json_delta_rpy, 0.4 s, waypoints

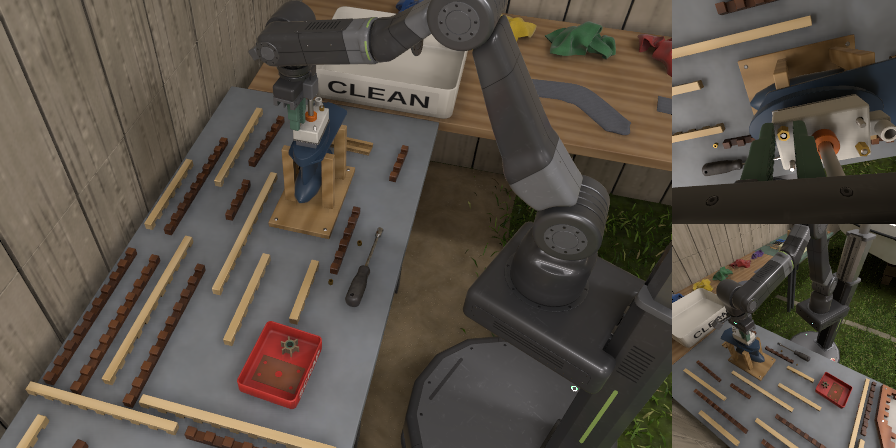R 637 98 262, -1 0 -100, 29 -96 0, 16. Base. Camera -104 866 1115, 43 -52 -74, -77 -64 0

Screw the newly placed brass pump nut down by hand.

{"arm": {"position": {"x": -0.6, "y": -0.5, "z": -0.2}, "rotation": {"roll": 0.3, "pitch": -0.4, "yaw": 53.6}}, "base": {"forward": 0.1, "left": 0.0, "turn_left": 0.0}}
